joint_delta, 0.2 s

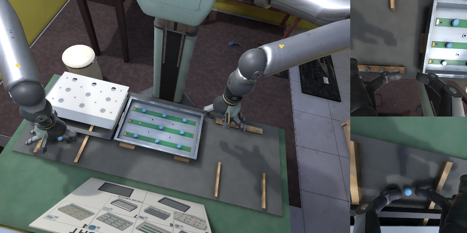R joints 97 33 -128 80 -60 6 -148, 598 -303 851, 3 -10 -99, 27 -96 10, 24, tips 0 -22 129, 23 103 129, 0 20 131, -23 99 132. L joints 110 57 -122 130 -72 -2 -111, 398 272 944, 0 0 -100, -2 -100 0, 28, tips 0 24 129, 23 -102 129, 0 -22 131, -23 -101 131. Torso joints 771. Base. Camera 792 114 1608, -48 -1 -88, -21 97 11

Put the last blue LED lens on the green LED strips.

R498523510489516542470492t500504500i500500500m500495500r500504496 L500501500501500500500501t500500500i500500500m500500500r500497497 B500500500
